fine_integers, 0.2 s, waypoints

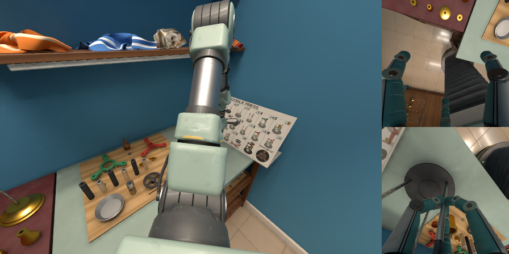R -35 -646 153, 0 1 -100, 52 85 1, 3, tips 0 -10 146, 5 4 146, -10 4 146. L 451 -30 286, 0 0 -100, 0 -100 0, 142, tips 0 82 147, 71 -41 147, -71 -41 147. Base. Head -84 32. Camera 33 -98 583, 9 -84 -54, -99 -10 0
-3504,-64634,15324,-8514,-30230,-105,253,0,-1048,14621,513,431,14604,-970,432,14633,45103,-3037,28574,-31384,-25,40,14210,0,8200,14657,7109,-4104,14653,-7110,-4103,14653,0,0,0,-14659,5597

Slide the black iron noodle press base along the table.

-4211,-63737,15875,-8364,-30251,-33,4732,0,2302,12004,-3232,-1884,10188,3014,-1757,10472,45131,-2847,28559,-31401,-22,41,14210,0,8202,14656,7110,-4105,14652,-7110,-4103,14653,-2,-3,-4,-14656,5598
